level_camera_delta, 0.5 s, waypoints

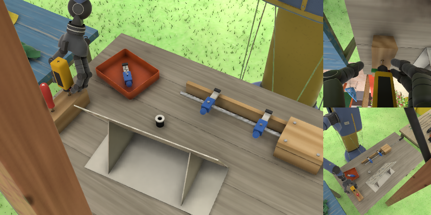R -368 935 919, -28 84 -46, 85 0 -53, 70, tips 0 -47 175, 15 45 176, -15 46 176. Camera 1043, -3 76 65, 100 4 0

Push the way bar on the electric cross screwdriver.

R534485521500500500479t500515486i500489488m500496498
